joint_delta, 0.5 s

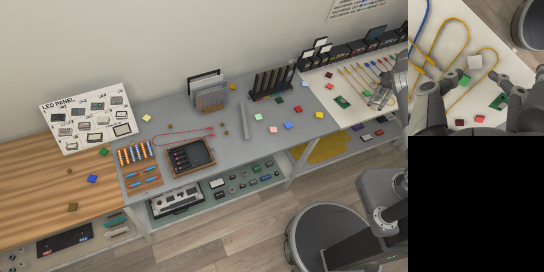R joints -5 64 -45 68 -114 -77 16, 718 -215 67, 0 1 -100, -81 58 0, 56, tips 0 -41 176, 30 124 157, 0 38 178, -30 124 157. Torso joints 794. Base. Camera -352 884 1334, 54 -2 -84, -4 -100 0

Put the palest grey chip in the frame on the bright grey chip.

R507527507493505518480495t500505500i500500500m500496500r500500500
